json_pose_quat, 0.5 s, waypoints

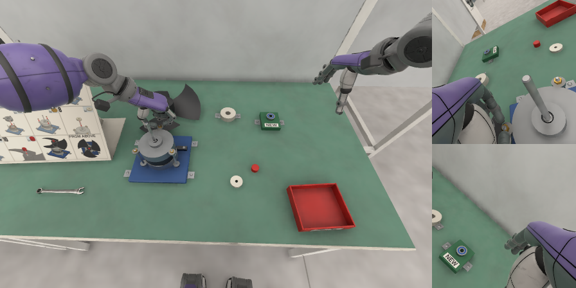R 527 -265 209, 0 0 -100, 97 23 0, 96, tips 15 -12 123, 21 106 124, 4 106 125, -13 107 122. L 480 211 89, -7 4 -100, -37 93 6, 6, tips 17 -32 106, 18 -62 108, 6 -43 74, -10 -40 66. Base. Head 4 55. Camera 115 5 536, 57 4 -82, 8 -100 0
{"right": {"position": [0.527, -0.265, 0.209], "rotation": [0.000, -0.622, -0.783, -0.001], "gripper": 0.096, "thumb": [0.015, -0.012, 0.123], "index": [0.021, 0.106, 0.124], "middle": [0.004, 0.106, 0.125], "ring": [-0.013, 0.107, 0.122]}, "left": {"position": [0.480, 0.211, 0.089], "rotation": [0.030, 0.188, -0.981, -0.025], "gripper": 0.006, "thumb": [0.017, -0.032, 0.106], "index": [0.018, -0.062, 0.108], "middle": [0.006, -0.043, 0.074], "ring": [-0.010, -0.040, 0.066]}, "base": [0.000, 0.000, 0.000], "head": [0.075, 0.962]}

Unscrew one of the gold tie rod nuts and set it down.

{"right": {"position": [0.528, -0.265, 0.209]}, "left": {"position": [0.478, 0.207, 0.089], "rotation": [0.015, -0.315, -0.948, -0.034], "index": [0.019, -0.062, 0.108], "ring": [-0.010, -0.041, 0.066]}}
